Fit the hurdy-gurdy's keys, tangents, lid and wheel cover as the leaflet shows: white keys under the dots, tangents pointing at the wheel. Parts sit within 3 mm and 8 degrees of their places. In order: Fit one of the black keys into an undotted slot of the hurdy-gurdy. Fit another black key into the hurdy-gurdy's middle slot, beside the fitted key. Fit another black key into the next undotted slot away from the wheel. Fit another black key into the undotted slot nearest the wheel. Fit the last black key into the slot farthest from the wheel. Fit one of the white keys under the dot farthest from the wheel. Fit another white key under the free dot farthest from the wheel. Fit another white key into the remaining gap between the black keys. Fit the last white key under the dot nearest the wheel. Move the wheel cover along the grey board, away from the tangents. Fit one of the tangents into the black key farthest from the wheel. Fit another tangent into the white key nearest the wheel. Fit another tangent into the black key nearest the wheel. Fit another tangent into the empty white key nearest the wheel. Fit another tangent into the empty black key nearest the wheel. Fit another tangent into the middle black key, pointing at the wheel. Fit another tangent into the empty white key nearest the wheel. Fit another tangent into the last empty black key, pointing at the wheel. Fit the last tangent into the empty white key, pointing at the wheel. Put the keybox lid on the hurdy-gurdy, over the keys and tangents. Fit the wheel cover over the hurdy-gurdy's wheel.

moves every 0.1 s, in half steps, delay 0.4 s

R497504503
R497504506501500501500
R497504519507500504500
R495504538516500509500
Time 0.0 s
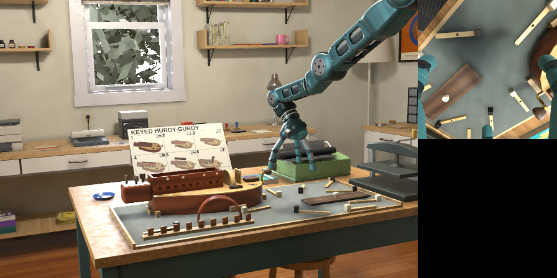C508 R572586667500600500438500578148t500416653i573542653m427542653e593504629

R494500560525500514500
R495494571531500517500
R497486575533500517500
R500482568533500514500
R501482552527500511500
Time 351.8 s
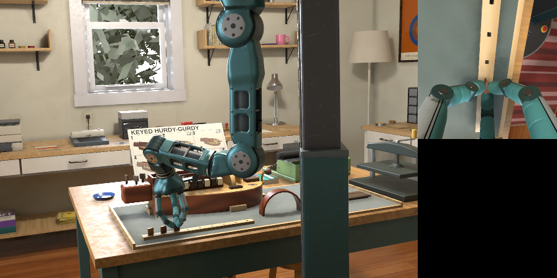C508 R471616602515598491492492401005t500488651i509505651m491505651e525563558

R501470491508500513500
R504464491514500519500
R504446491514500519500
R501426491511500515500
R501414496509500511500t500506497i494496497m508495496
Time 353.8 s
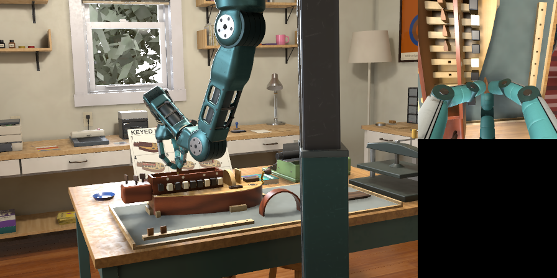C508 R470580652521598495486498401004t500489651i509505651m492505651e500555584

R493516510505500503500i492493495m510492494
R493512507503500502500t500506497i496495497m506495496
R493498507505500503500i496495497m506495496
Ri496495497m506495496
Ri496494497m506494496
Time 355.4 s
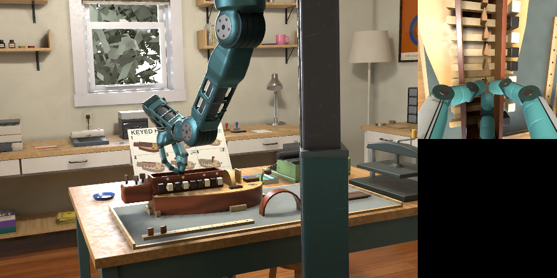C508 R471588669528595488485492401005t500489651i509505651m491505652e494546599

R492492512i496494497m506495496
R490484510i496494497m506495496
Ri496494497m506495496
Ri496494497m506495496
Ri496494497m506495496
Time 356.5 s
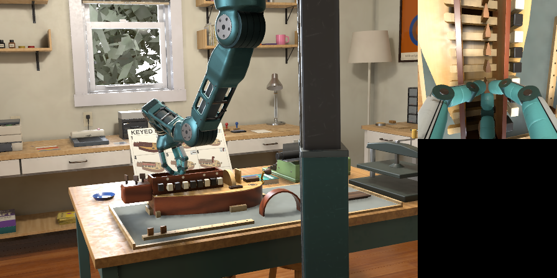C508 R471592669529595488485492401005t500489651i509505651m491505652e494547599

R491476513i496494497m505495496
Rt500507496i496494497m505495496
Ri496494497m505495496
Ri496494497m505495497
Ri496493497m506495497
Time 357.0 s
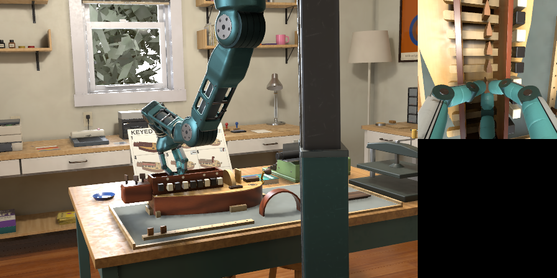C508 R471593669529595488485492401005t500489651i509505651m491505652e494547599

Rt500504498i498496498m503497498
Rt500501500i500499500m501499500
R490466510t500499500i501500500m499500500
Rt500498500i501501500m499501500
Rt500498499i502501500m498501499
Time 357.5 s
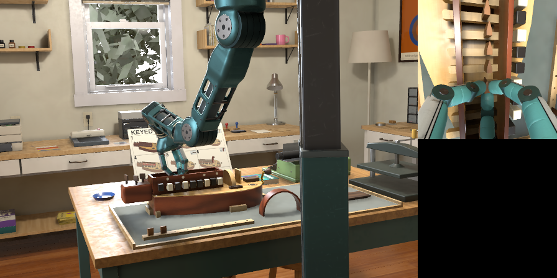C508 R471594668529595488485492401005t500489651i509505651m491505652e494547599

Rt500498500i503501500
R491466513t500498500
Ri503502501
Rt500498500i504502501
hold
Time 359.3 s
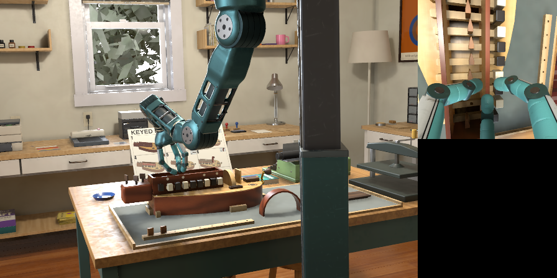C508 R470587660529595487486491401018t500483652i517510652m486508651e495549594

R487530392500498510500
R489552393499496509500
R488564394500496510500
R487570396500498510500
R489568407
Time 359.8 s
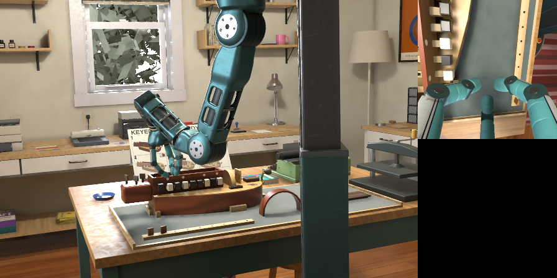C508 R466584635524597490488492401020t500481653i516509652m484509652e500557577

R492562419499500504500
R494552442
R496540463
R499524480
R500510490
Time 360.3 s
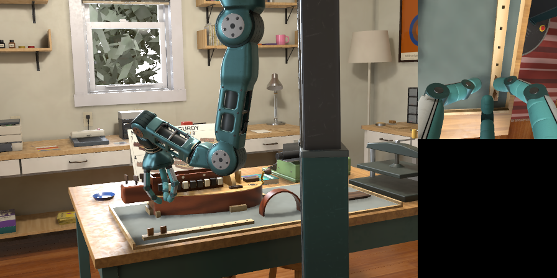C508 R463600606515598491491493401020t500481653i516509652m484509652e514562563

hold
hold
hold
hold
R500504493
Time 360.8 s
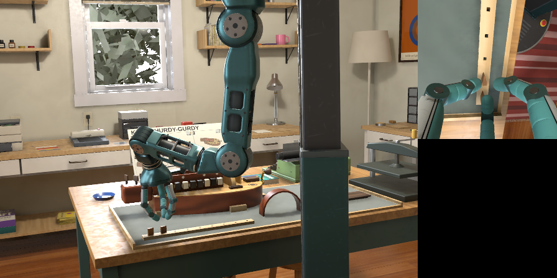C508 R462608598514599491491492401020t500481653i516509652m484509652e518563561

R500504490
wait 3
R501522496
R501540496499500497500
R501538496
R499526494
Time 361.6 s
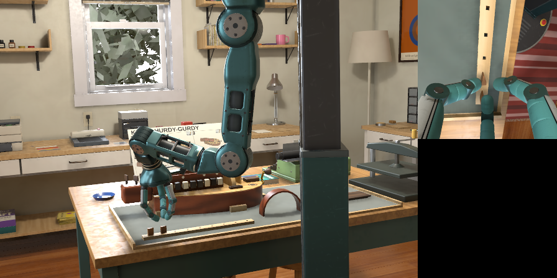C508 R461609598514599491491492401020t500481653i516509652m484509652e518563561

R500514493
hold
Rm497502501
Rt500503500i498499500m500500501
Rt500505500i496498500m502499501
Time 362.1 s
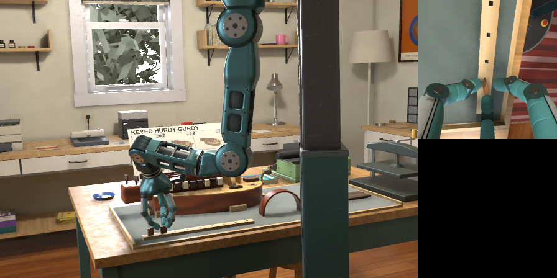C508 R461615598515598491491492401019t500481653i516509652m485508652e518563561

Rt500505500i496498500m502499501
Rt500505500i496498500m503498501
Rt500501500i499500500m501500500
Rt500504498i495497497m505497497
R501502496t500506497i493496496m507496496
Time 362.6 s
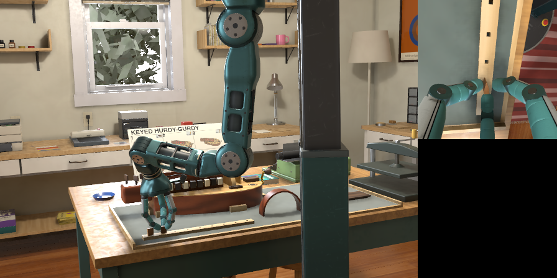C508 R461616598515598490491492401013t500485653i514508652m488507652e518563561

Rt500504498i495497497m505497497
Rt500504498i495497497m506497497
Rt500505497i493496496m507496496
Rt500506497
Rm508496496
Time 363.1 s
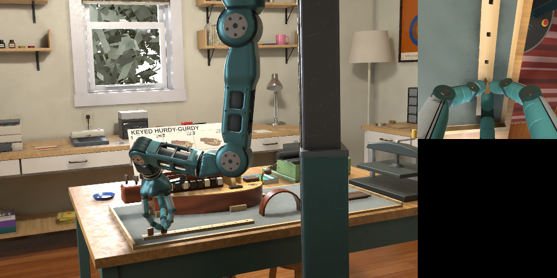C508 R461616598515598491491492401006t500489652i510506651m490506651e518563561

Ri493496496
Rt500506497i492495496
R502492494t500507497
R502480494502500504500m508495495
R502474494507500515500i492495495m509495495
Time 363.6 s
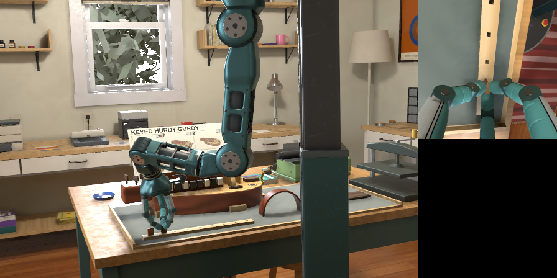C508 R461616598515598491491492401005t500489651i510506651m491505651e518563561

R503468492511500522500
R504460491511500522500
R504448491510500517500
R501434491508500513500
R499420497505500511500t500508496i491495495
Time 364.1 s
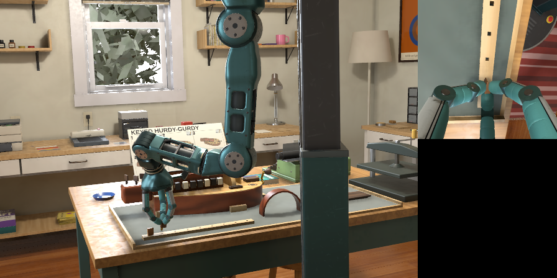C508 R461612598510599493492493401005t500489652i510506651m491505651e520563560

R500420507504500505500t500509495i490494494m510494494
R501426520
R501442537505500496500
R501460554505500493500m510494494
R502476572506502492500
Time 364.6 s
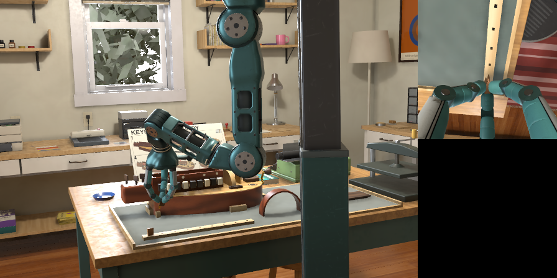C508 R461593599493600501492501400005t500489652i509505651m491505651e526563558

R502490589505504489500
R502498603503506482500
R504500614497506476500
R504502614493506475500
R503502612491504477500
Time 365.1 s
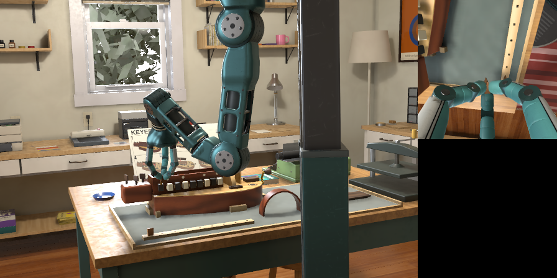C508 R462581615497600505491505400004t500490651i509505651m491505651e515562563

R503498609494504481500
R502490610495504487500
R502488596
R502492574
R500504546
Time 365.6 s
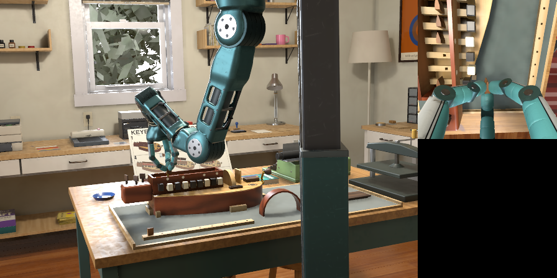C508 R463581646518598498487501401004t500490651i509505651m491505651e499556580

R497512525
R495512511505500503500
R493506507503500502500
R492494509
hold
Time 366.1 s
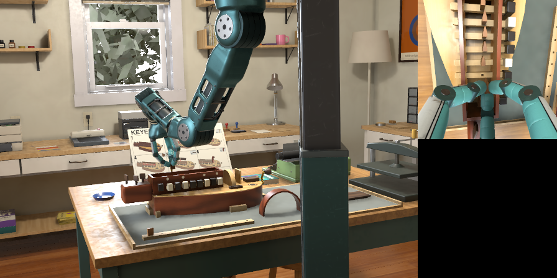C508 R464583666524597493486496401004t500490651i509505651m491505651e491546597

hold
hold
R493470507
hold
R492476509510500507500
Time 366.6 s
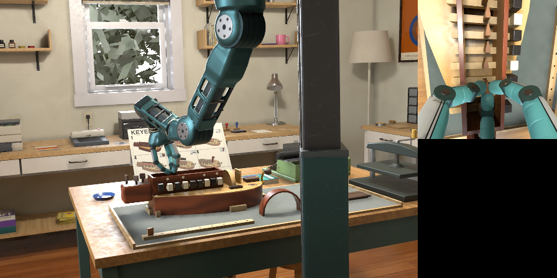C508 R464589666527596490486493401004t500490651i509505651m491505651e491546598

R492486512511500505500
R491486513512500504500
R492478512
hold
hold
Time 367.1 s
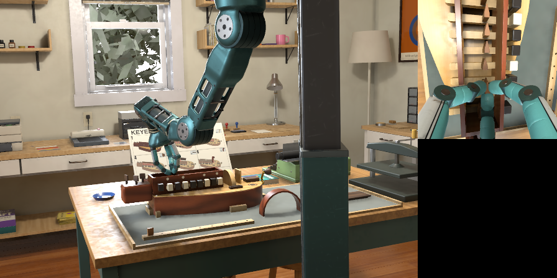C508 R464590666528595489486493401004t500490651i509505651m491505651e491546598

hold
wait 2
R489466516
R489464516
hold
hold
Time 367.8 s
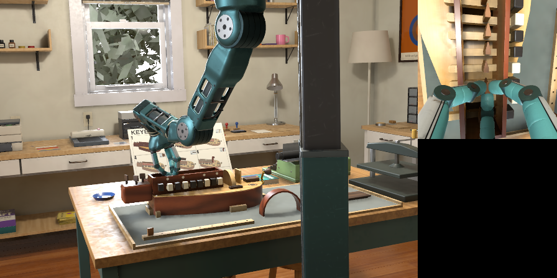C508 R464592666530595490485494401004t500490651i509505651m491505651e491546598

R490468510
R489470509
R488472511
R489472512
R489472512512500511500
R489472512
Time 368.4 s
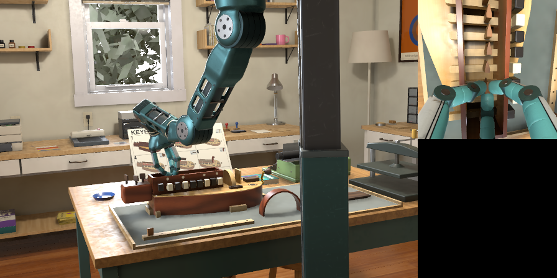C508 R464592666530595490485494401004t500490651i509505651m491505651e491545598

R489470512
R490470510
hold
hold
hold
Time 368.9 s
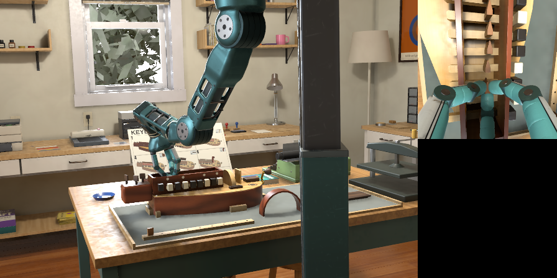C508 R464593666529595489485494401004t500490651i509505651m491505651e491546598

Rt500504498i495497497m505497497
R489468512t500499500i499500500m501500500
Ri501500500m499500500
Rt500499500i501501500m499501500
Rt500499500i502501500m498501500
Rt500498500i502501500m498501500
Ri503501500
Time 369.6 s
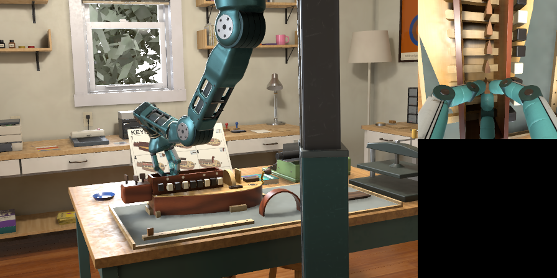C508 R464593666529595490485494401006t500489652i510506651m491505651e491546597

Rt500498499
hold
Rt500498500i503502501
hold
Ri504502501
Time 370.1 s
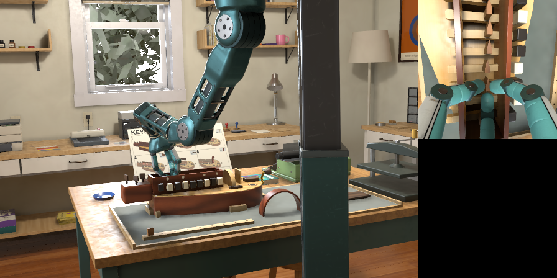C508 R464594666529595490485494401010t500486652i511506650m488507652e491546597

R489466512
R489464512t500498501
Ri504502502
Rt500500501
Rt500501500
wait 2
R492454509t500499500i503502502m498501500
R492442504
R490442486510500507500t500498500i501501501
R487450462508500506500t500498500m499501500
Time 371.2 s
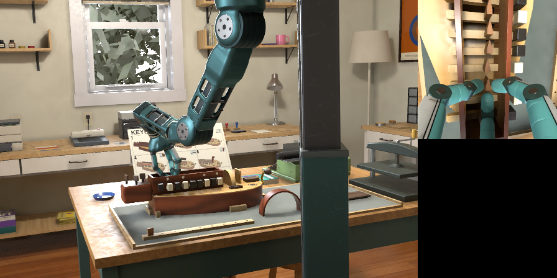C508 R464593666529595490485494401013t500485652i514508651m488507652e491546597

R483456433507500507500m498501501
R480462409505498511500t500498501
R480474392501496513500
R480484384501496516500
R480498384500494517500
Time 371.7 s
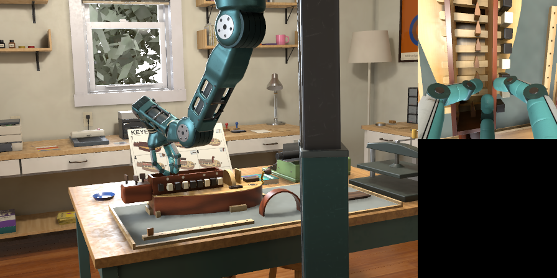C508 R464588661530595489485493401018t500483652i516509653m486508652e491547595

R481516387500494517500
R482538393499496512500
R484552397
R483564398
R484570399497500501500
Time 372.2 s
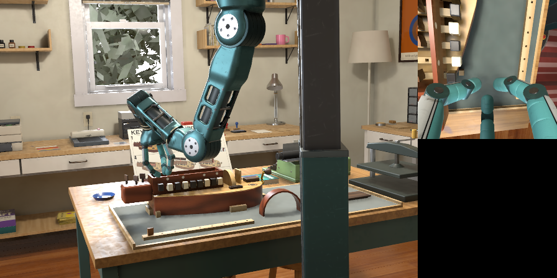C508 R459584633520598491490493401020t500481653i516509653m485509652e497556579

R488566409
R489558424
R491548445
R497538466
R499522484
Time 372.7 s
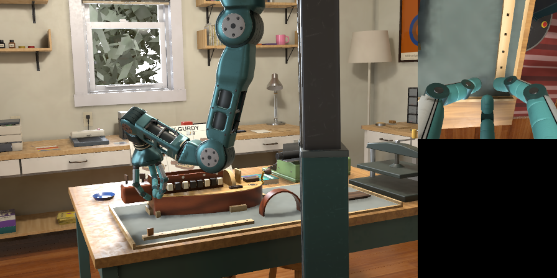C508 R454597607515598491492492401020t500481653i516509653m485509652e506561565

R500508493
hold
hold
hold
hold
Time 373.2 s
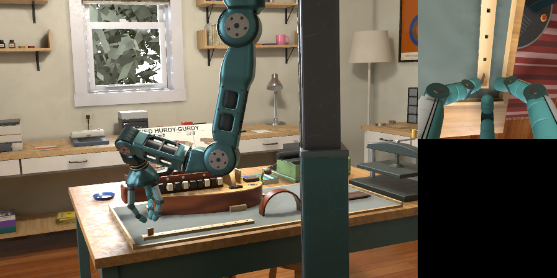C508 R452609595515598490492492401020t500481653i516509653m485509652e509562562

R501502491
hold
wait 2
R499520494
R499538494501500498500
R499538494
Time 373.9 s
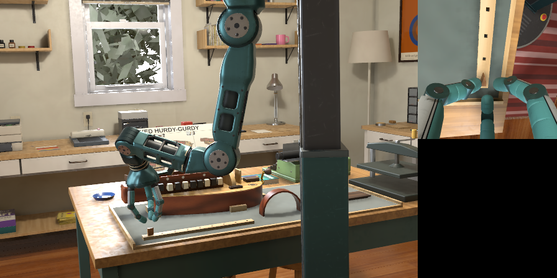C508 R452609595514598490492491401020t500481653i516509653m485509652e510562562

R499528494
hold
hold
R501502496
Rt500505500i496497500m504498500
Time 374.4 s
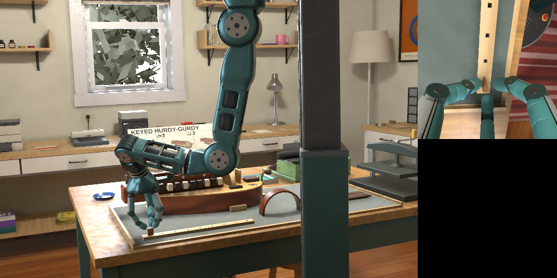C508 R452614595515598490492492401020t500481653i516509653m485509652e509562562

hold
Rt500505500i495497500m505497500
Rt500501499i498499499m502499499
Rt500505498i494497497m506497497
Rt500502500i498499500m502499500
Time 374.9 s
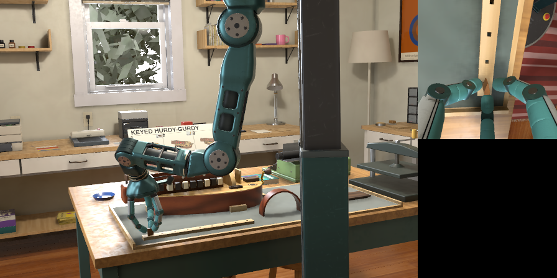C508 R452616595515598491492492401016t500484653i514508653m486508653e510562562

Rt500502499i497498499m503498499
Rt500505497i492495496m508496496
Rt500509495i487493492m513493492
hold
hold
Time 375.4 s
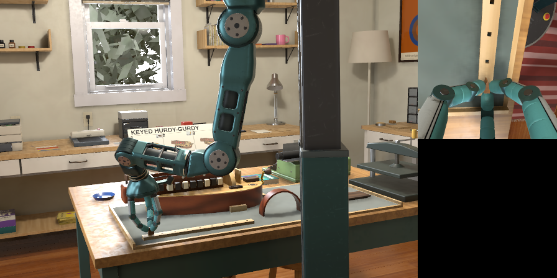C508 R452616595515598491492492401007t500488652i510506652m490506652e510562562

Rm511494493
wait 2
R502490494
R502478494502500504500
R502472494507500515500
R505468493510500524500
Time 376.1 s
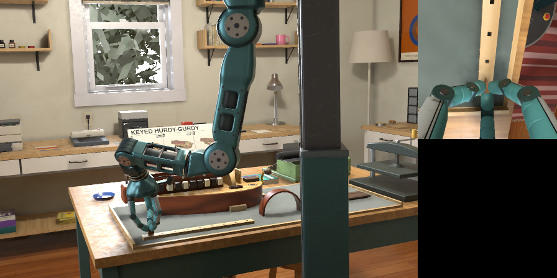C508 R452616595515598491492492401004t500489651i509505651m492505651e510562562

R506458492511500527500
R504448491509500526500
R503432492509500523500
R502418497507500517500
R502418508506500509500
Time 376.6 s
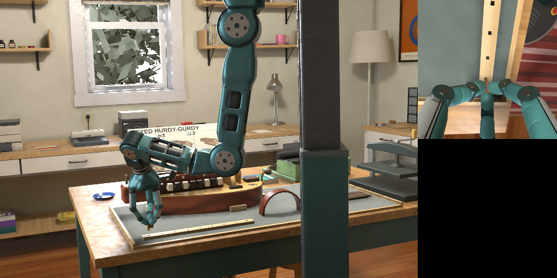C508 R452610595505600495492495400004t500489651i509505651m492505651e515562561

R501428523506500502500
R504444539507500497500
R506462555506502495500
R508478573506504492500
R507490588504504488500
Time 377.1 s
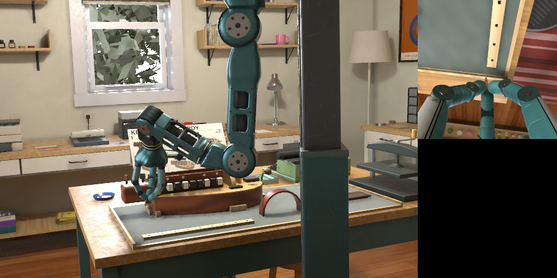C508 R452592595486599502493501400004t500489651i509505651m492505651e520563559

R507498595501504481500
R506500601497506476500
R505500608492506473500
R508500615489506473500i489493493m510494494
R510498616489504478500
